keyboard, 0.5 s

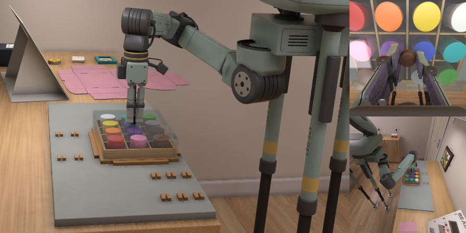R -81 471 1474, 0 100 -1, -22 1 97, 24. Base. Camera 576, 2 30 95, 100 -6 0

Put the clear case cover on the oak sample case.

> f1 z35
